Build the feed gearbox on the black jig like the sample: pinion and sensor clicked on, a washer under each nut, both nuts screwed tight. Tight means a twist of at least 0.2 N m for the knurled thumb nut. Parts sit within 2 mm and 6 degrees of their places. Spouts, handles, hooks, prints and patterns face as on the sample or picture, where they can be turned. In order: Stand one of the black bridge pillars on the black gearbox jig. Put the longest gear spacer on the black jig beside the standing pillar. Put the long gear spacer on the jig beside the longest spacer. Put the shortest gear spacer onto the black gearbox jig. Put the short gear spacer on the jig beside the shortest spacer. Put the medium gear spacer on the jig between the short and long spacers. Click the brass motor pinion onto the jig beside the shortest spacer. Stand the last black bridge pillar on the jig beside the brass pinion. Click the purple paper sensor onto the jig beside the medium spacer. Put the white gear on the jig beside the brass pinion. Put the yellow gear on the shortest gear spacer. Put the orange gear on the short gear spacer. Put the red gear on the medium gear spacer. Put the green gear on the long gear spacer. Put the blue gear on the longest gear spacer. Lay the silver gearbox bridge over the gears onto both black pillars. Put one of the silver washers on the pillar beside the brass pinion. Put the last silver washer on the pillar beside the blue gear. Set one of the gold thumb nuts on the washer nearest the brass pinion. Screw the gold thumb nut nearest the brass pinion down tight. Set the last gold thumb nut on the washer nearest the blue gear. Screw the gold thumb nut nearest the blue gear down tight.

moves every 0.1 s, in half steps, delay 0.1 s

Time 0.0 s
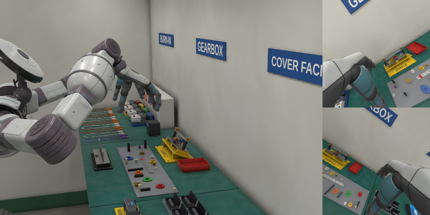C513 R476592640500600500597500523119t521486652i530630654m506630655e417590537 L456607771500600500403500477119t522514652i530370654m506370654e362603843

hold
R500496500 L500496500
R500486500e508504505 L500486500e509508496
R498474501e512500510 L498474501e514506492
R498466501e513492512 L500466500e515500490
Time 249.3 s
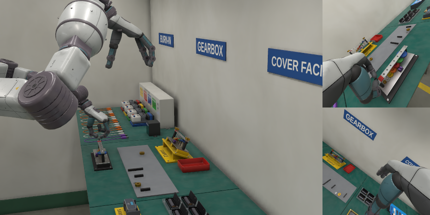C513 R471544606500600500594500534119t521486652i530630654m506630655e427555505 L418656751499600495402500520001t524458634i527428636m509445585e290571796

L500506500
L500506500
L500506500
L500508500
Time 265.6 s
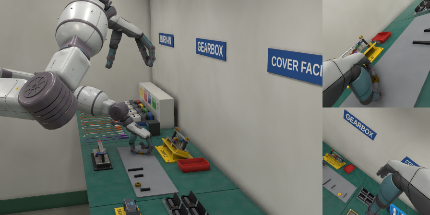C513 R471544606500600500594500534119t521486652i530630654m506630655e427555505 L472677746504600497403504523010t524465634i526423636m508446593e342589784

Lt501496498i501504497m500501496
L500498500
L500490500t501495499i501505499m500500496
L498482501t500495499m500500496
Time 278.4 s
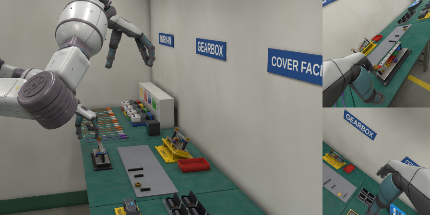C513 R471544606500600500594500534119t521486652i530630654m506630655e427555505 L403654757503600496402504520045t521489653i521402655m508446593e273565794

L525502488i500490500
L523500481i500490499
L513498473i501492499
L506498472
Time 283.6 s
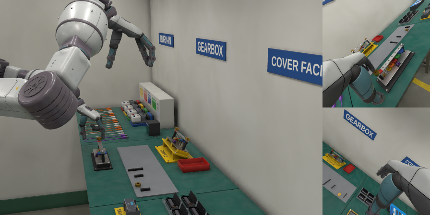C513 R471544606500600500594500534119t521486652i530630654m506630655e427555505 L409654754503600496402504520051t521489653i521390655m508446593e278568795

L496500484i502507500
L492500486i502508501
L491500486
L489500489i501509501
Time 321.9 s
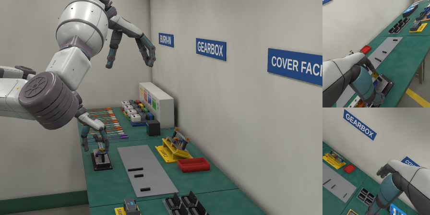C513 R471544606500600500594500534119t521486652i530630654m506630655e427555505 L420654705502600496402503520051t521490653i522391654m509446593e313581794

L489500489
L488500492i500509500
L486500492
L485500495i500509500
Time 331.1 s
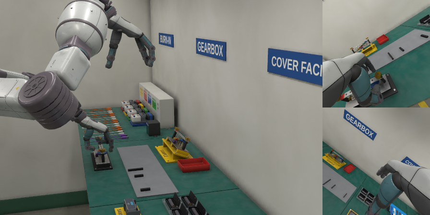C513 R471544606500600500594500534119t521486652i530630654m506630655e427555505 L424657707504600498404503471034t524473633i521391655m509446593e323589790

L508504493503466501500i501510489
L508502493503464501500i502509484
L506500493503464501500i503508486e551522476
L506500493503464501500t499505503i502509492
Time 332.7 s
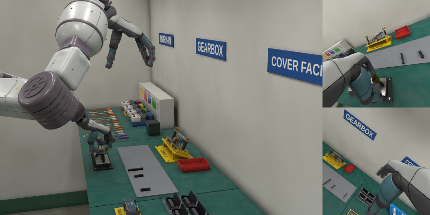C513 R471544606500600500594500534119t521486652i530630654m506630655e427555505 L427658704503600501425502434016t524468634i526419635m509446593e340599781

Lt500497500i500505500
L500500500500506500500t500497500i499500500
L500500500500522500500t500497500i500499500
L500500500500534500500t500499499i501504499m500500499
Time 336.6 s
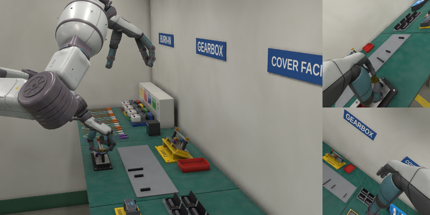C513 R471544606500600500594500534119t521486652i530630654m506630655e427555505 L428659704503600499401503511017t527469634i526418635m509445581e323585791

Lt499498499m500500507
Lt499497500i500501500m500500506
L501500502500492500500m500500504
L501498504498478501500m500500502
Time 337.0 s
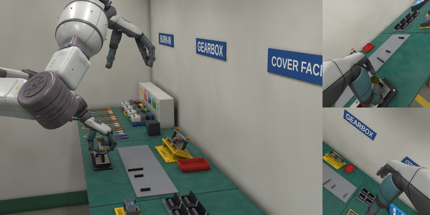C513 R471544606500600500594500534119t521486652i530630654m506630655e427555505 L428659704503600499401503512021t524471633i525414635m509446591e323585791

L500498504498466501500
L499500503500462500500
L498500501502464499500
L498500501502464499500e529518487
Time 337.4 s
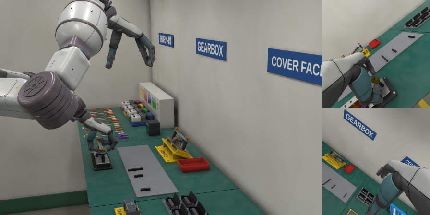C513 R471544606500600500594500534119t521486652i530630654m506630655e427555505 L428658704503600498401503490020t524470633i525414635m509446593e325589789

L498500501502462499500
L497500499500462500500
L499500496501464502500
L499500498503464501500
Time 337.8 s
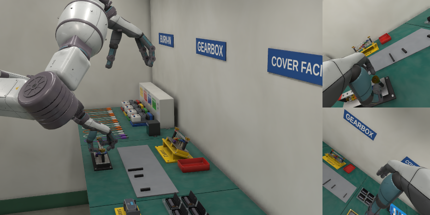C513 R471544606500600500594500534119t521486652i530630654m506630655e427555505 L428658704504600499407503463020t524470633i525414635m509446593e330594786

L497500499503462501500e539520479
L497500499502462499500
L500500500502472499500
L499502498501486502500
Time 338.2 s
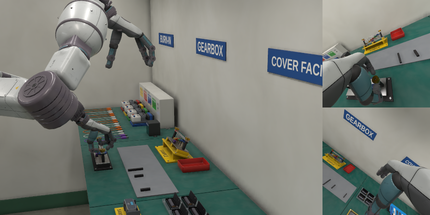C513 R471544606500600500594500534119t521486652i530630654m506630655e427555505 L427658704504600500422503437020t524470633i525414635m509446593e339599781

hold
hold
hold
L499500503t500497500i500503500
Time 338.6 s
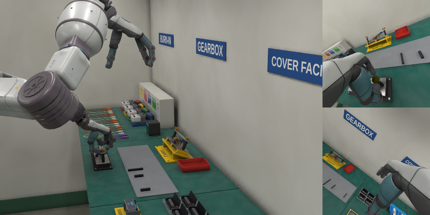C513 R471544606500600500594500534119t521486652i530630654m506630655e427555505 L427658704503600501425503434020t524470633i525414635m509446593e340600781

L499502503t500496500i501505500
Lt500496500
Lt500497500i501505500
Li500504501
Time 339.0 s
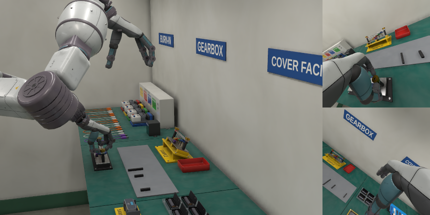C513 R471544606500600500594500534119t521486652i530630654m506630655e427555505 L427659705503600501425503434013t524466633i526419635m509446593e339600781

L500500500500502500500t500498500i500504501
L502500499500516500500t500499499i500503499
L503500501500530500500t501491496i502510495m500500497e476476520
L501500502500536500500t502483492i504517490m500501496
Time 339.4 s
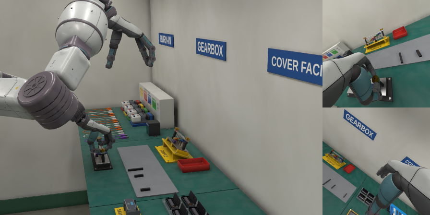C513 R471544606500600500594500534119t521486652i530630654m506630655e427555505 L428659705503600501420503441011t524465633i526422635m509446592e338599781

L500498500500534500500t502481491i504518490m500500496
L502498499499532498500t502481491i503518490m500500496
L502498499499532498500t502482492m500500496
L503498501498528501500m500500496
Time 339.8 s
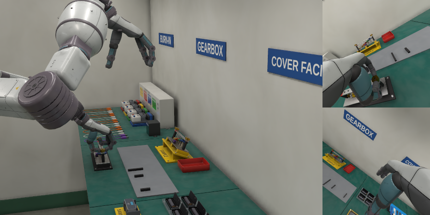C513 R471544606500600500594500534119t521486652i530630654m506630655e427555505 L428659705503600501407503462007t525462632i527424634m509446587e332595785

L503498501498526501500t501481491i504519490m500500496
L502498499498524501500m500500496e479478512
L502498499500524500500m500500496
L502498499499522498500
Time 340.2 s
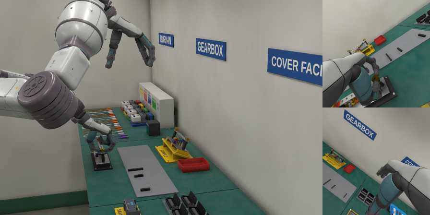C513 R471543606500600500594500534119t521486652i530630654m506630655e427555505 L428659704503600499402502481004t524462632i538428633m509446582e327591788

L504498505499518498500t504476489i492517490m500499498
L504498505498510501500
hold
Lt507477488i499520488m500499499
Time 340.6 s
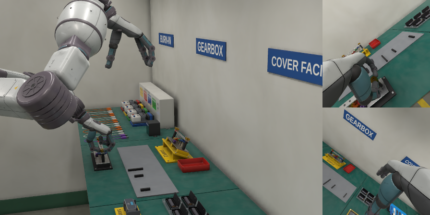C513 R471544605500600500594500534119t521486652i530630654m506630655e426555504 L428659703503600499400503492004t522461632i532427634m509445579e325589789

hold
L501502502500500500500
hold
L498500505
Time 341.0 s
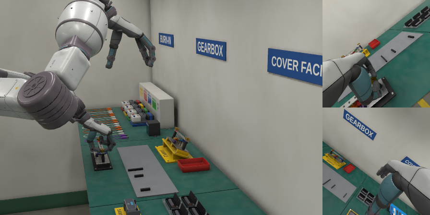C513 R471544606500600500594500534119t521486652i530630654m506630655e426555504 L428659703503600499400503493005t525461632i527426634m509444578e326589789

hold
L500500500500500500500
hold
hold
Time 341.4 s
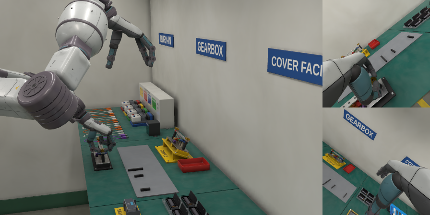C513 R471544606500600500594500534119t521486652i530630654m506630655e427555505 L428659702503600499400503494005t526461632i527427634m509444578e326589789

hold
L500500500500500500500
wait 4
Lt502487494i502512494
Lt500499500i500502500
Lt500501500i500500501
Li500500499
Lt500500499i500500499
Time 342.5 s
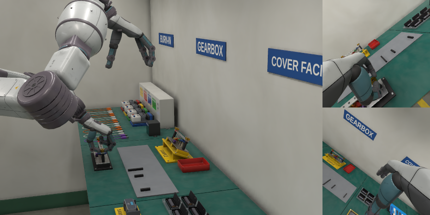C513 R471544606500600500594500534119t521486652i530630654m506630655e426555505 L428658702503600499400503494008t525463633i527425635m509444578e326589789

Lt500501499i500500499
Lt501504500i500496500
Lt500509502i499490500m500501506
Lt499507501i498489500m500502509
Lt499502500i499494500m500502509
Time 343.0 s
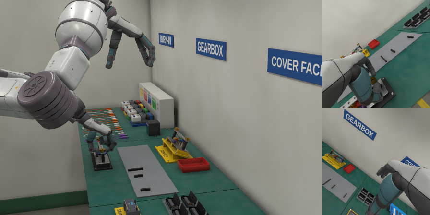C513 R471544606500600500594500534119t521486652i530630654m506630655e426555505 L428659702503600499400503494018t526470634i526418635m509445582e326589789

Li500499500m500500507
Lt499498500m500500505
L500500504500496500500m500499504
L499498513500486500500m500500502
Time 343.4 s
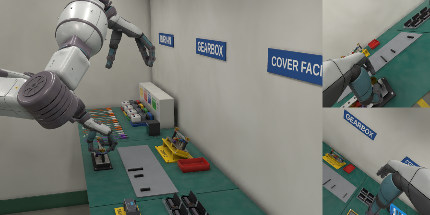C513 R471544606500600500594500534119t521486652i530630654m506630655e426555505 L428659703503600499400503493019t524469633i526415635m509446591e326589789

L500498517500478500500
L500500511500476500500
L499502503500480500500
L500500500
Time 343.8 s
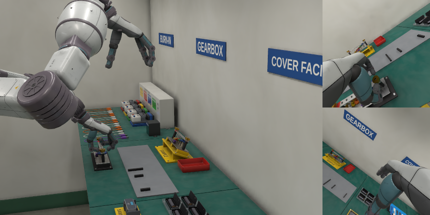C513 R471544606500600500594500534119t521486652i530630654m506630655e426555505 L428659705503600499402503478019t524469633i526415635m509446592e326591788

hold
hold
hold
L499500498t500497500i500502501
L497500497t500495500i500504501
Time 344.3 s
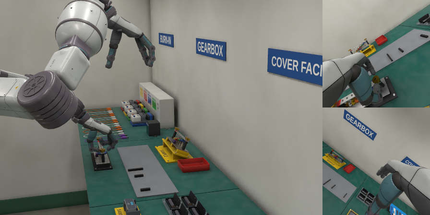C513 R471544606500600500594500534119t521486652i530630654m506630655e426555505 L428658705503600499403503476018t524469633i526415635m509446592e327592788

Li500505500
Li501505500
Li501505500
Lt500504500i501505500
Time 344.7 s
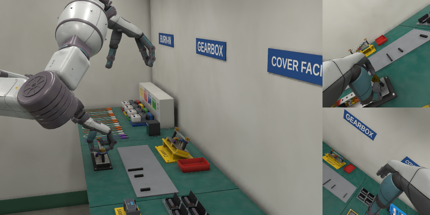C513 R471544606500600500594500534119t521486652i530630654m506630655e426555505 L428658705503600499403503476011t524464634i526420635m509446592e327592788

Lt500499498i500504498
Lt501489495i502511494m500500497
Lt503479491i504519489m500501496
Lt503478490i504520488m500500496
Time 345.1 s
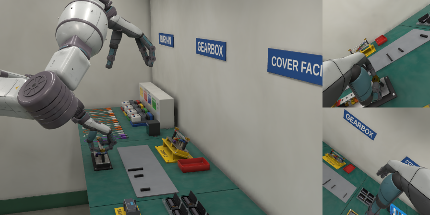C513 R471544606500600500594500534119t521486652i530630654m506630655e426555505 L428659705503600499403503476008t524463632i527424634m509446591e327592788

Lt503478490i504522488m500500496
Li501522488m500500496
Lm500500496
Lm500500496
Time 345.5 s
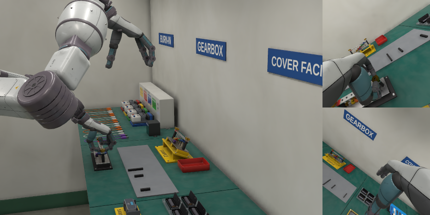C513 R471544606500600500594500534119t521486652i530630654m506630655e426555505 L428659705503600499403503476007t524462632i527424634m509446585e327592788

L500498500500502500500
L502498499500516500500m500500496
L502498499500532500500
L502498499500538500500e481472512
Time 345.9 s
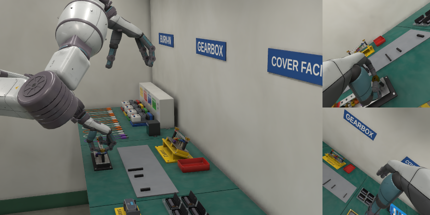C513 R471544606500600500594500534119t521486652i530630654m506630655e426555505 L428659705503600499401503484007t524462632i528424635m509446581e326591788

L504498499500538500500m500498498
L503498497498536501500
L503498497498534501500
L503500497500532500500
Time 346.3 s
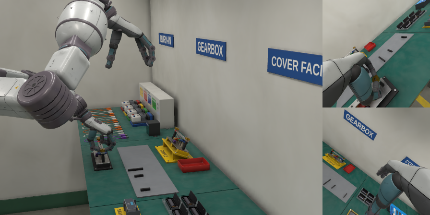C513 R471544606500600500594500534119t521486652i530630654m506630655e426555505 L428658705503600499401503513008t525462632i527424635m509444578e321585791

L503498497500530500500
L501500497499530503500
L500500496499528503500e505480502
L502498495500526500500
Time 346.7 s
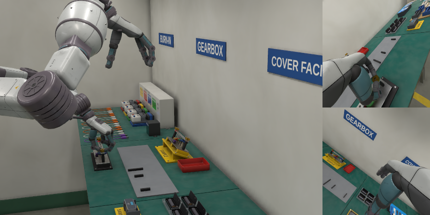C513 R471544606500600500594500534119t521486652i530630654m506630655e426555505 L429658705502600498405503532008t526463632i527424635m509444578e321583791

L502500495500524500500
L500500496500518500500
L500500494499512503500
L500500494499508503500
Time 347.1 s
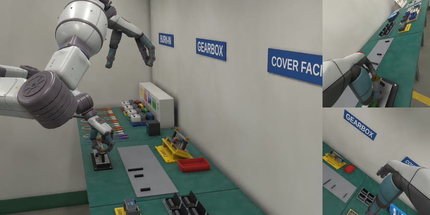C513 R471544606500600500594500534119t521486652i530630654m506630655e426555505 L429658705503600498411504545008t527463632i527424635m509444578e321580792

L500500494501506502500
L499500492500508500500
L497500493500508500500
hold
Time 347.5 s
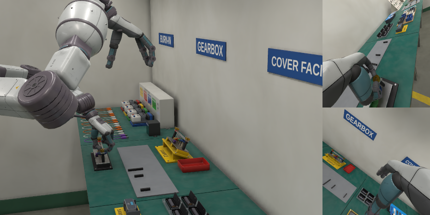C513 R471544606500600500594500534119t521486652i530630654m506630655e427555505 L429658705502600497413504549008t525462632i527425635m509444578e321579792

hold
hold
L496500489501518502500
L496500489501532502500e517480500
L495500487501536502500
